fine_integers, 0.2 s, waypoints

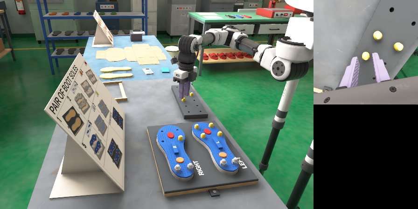R 642 -40 52, 0 -1 -100, -65 -76 0, 28. Base. Camera 743 902 510, 2 -88 -48, -100 -3 2
64174,-4040,5224,29401,-10948,49,2803,0,0,0

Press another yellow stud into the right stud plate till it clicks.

64116,-4043,3941,29410,-10944,52,2803,21,-12,1
